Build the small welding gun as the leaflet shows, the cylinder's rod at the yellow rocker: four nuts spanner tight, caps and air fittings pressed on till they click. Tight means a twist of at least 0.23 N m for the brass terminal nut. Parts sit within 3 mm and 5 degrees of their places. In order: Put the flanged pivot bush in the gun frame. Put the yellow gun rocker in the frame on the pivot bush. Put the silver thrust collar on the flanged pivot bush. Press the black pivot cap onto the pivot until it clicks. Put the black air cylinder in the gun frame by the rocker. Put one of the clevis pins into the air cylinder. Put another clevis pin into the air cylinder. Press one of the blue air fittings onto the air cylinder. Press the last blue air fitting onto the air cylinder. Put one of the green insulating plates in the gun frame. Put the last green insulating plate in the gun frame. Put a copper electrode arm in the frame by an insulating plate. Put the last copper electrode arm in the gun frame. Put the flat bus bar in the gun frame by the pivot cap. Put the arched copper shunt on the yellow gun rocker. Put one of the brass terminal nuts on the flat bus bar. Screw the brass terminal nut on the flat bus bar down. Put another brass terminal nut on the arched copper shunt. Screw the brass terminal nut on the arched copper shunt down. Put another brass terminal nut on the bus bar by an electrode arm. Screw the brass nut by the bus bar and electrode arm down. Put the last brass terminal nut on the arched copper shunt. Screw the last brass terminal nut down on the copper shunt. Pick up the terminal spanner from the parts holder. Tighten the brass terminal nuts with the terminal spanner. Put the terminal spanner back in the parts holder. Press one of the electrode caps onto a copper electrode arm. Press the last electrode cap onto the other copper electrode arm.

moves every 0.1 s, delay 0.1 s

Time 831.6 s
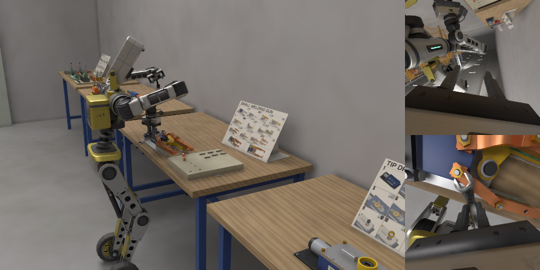C517 R423679820499600498588500453018e468595773 L427600881521506402589457516056e345607928

R500499503
hold
R500500500
hold
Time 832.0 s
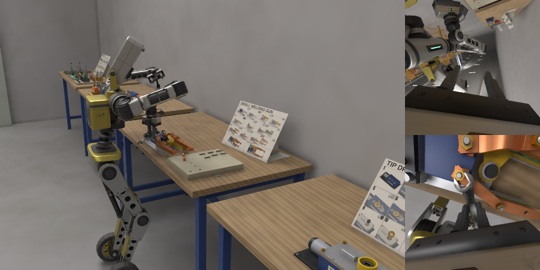C517 R423679821500600499588500453018e468595774 L427600881521506402589457516056e345607928

R500500501
R501499506
R502499510
R501500508500501500500
R499500503500503500500
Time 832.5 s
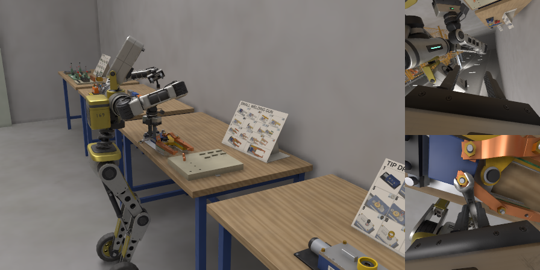C517 R424679824500600498588500452018e468596775 L427600881521506402589457516056e345607928

R497500502501506500500
R496499503500509500500
R495499503500511500500
R495499504500511500500
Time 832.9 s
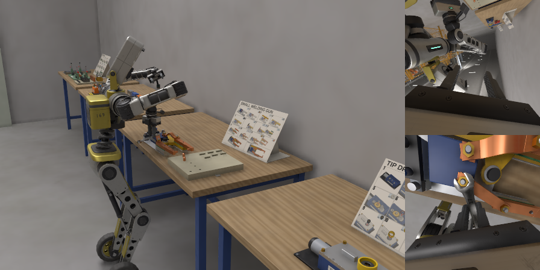C517 R422679825500600499582499443018e467596777 L427600881521506402589457516056e345607928

R495499504500511500500
R495499504500512500500
R495499504501511500500
R496499504501509500500
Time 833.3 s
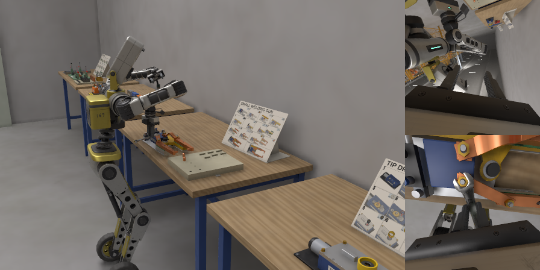C517 R421679826500600499573499432018e466595779 L427600881521506402589457516056e345607928

R497499503500507501500
hold
hold
R499500501500500501500
R500500499500497501500
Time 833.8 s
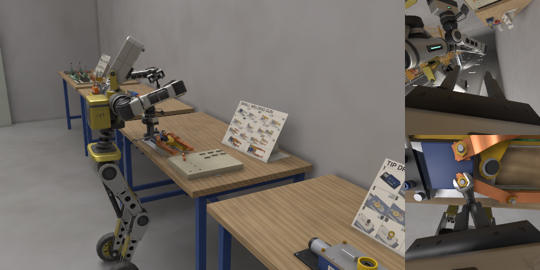C517 R420679826500600498570499429018e466595780 L427600881521506402589457516056e345607928

R498500495500497501500
R495500491
R494500490500499500500
R495497489
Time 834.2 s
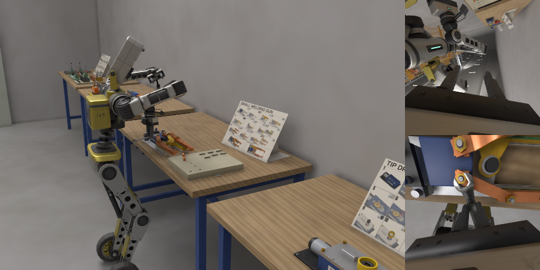C517 R419679824499600498572500431018e467595778 L427600881521506402589457516056e345607928

R501486490
R511477491500501500500
R526483483500502500500
R538494475500503500500e508497449
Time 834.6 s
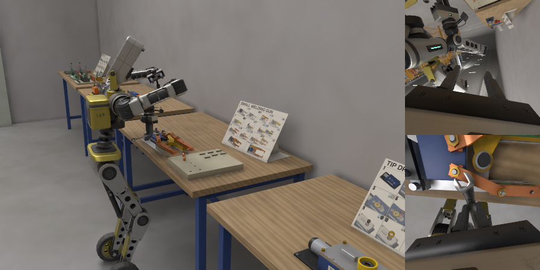C517 R422673819499600499572500431018e469592767 L427600881521506402589457516056e345607928

R544500471500504500500e506502444
R544501471500504500500e502505445
R544501471499503499500
R544502470499503499500
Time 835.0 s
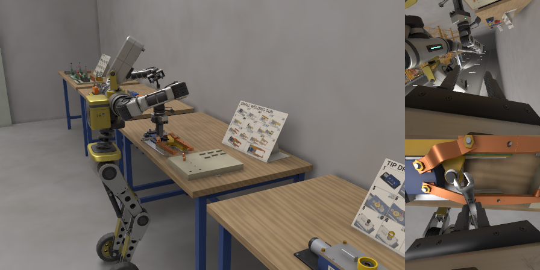C517 R441673806498600499568500427018e470594742 L427600881521506402589457516056e345607928

R543503469500503500500
R542504469500504499500
R542504469500504499500
R542503469500503499500
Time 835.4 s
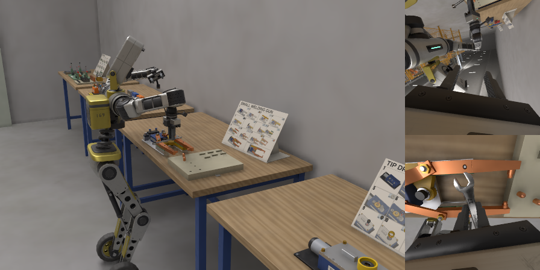C517 R462675791499600500564500423018e465599722 L427600881521506402589457516056e345607928

R543503469500503499500e486508471
R543504469499504500500e488506477
R542503469499504500500e490507482
R542504469500503499500e491507485
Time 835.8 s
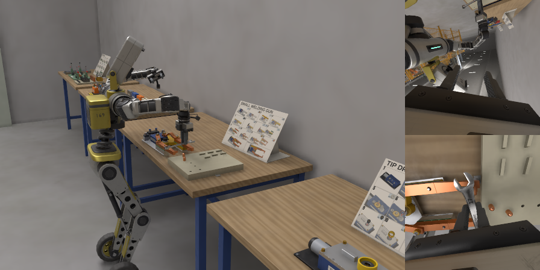C517 R479676779499600500560500420018e460603711 L427600881521506402589457516056e345607928

R542504469500503499500
R543503469500504499500
R543503469500504499500
R542504470500503499500
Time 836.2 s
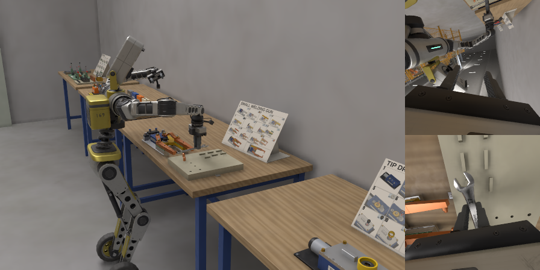C517 R500678763500600500555500417018e458606707 L427600881521506402589457516056e345607928

R542505470500503499500
R542507470500503499500
R542507470500504499500
R542507470500504499500e513503517
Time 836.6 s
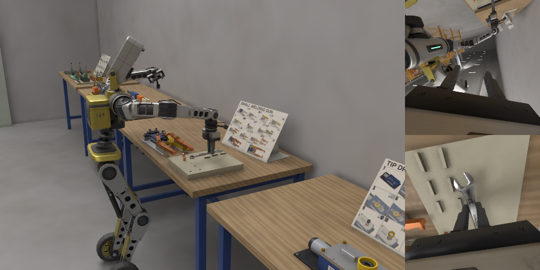C517 R517681751500600500552500414018e460609710 L427600881521506402589457516056e345607928

R540507472500503500500
R536507476500502499500
R522509486
R508511495499501499500
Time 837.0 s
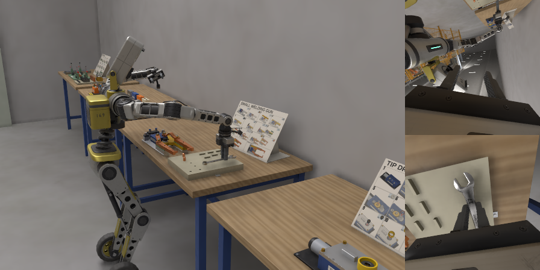C517 R533685738501600501548500412018e466612718 L427600881521506402589457516056e345608928

R502511500
R500510501500500500500
hold
R500501501
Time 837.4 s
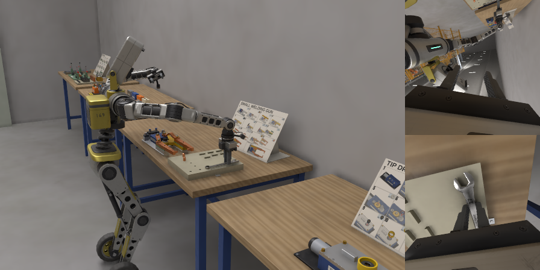C517 R534689738501600500547500412018e467614719 L427600881521506402589457516056e345608928

hold
hold
R500500501500500500512
hold
hold
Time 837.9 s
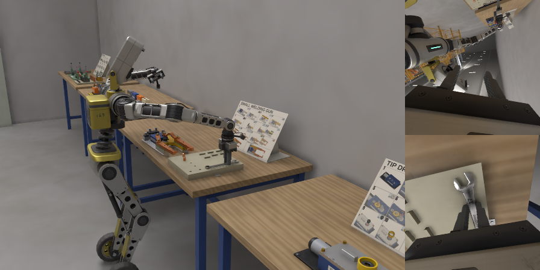C517 R534689738501600500548500412030e467614719 L427600881521506402589457516056e345608928

hold
R498494500501499499500
R495482501502498498500
R488478502503496496500
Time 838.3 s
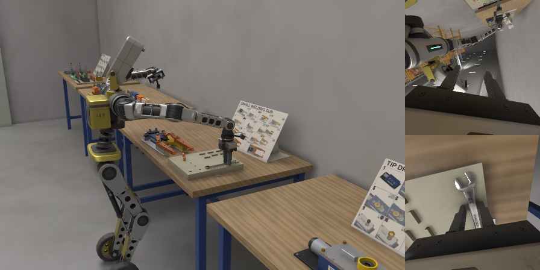C517 R533687739502600501549500413030e465612716 L427600881521506402589457516056e345608928

R480487504506492493500
R474495506508490490500
R473497507509489490500
R472497507509489490500
